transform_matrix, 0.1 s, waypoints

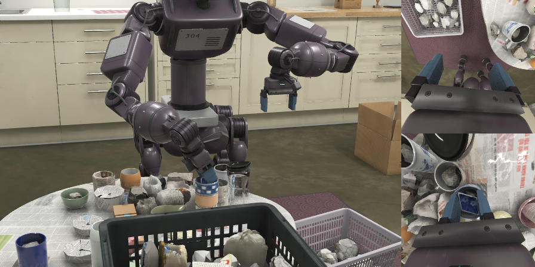R 814 -115 157, -8 45 -89, 98 18 1, 35. L 620 191 315, 0 0 -100, 0 -100 0, 94. Camera 2212 -496 769, -92 23 -31, 24 97 1
right matrix: -0.163 0.984 -0.077 0.814 0.873 0.180 0.454 -0.115 0.461 0.007 -0.888 0.157; gripper: 0.035
left matrix: 1.000 -0.001 0.000 0.620 -0.001 -1.000 0.000 0.191 0.000 0.000 -1.000 0.315; gripper: 0.094

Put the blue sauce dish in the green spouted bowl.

right matrix: -0.159 0.984 -0.083 0.814 0.869 0.179 0.461 -0.116 0.469 0.001 -0.883 0.179; gripper: 0.030
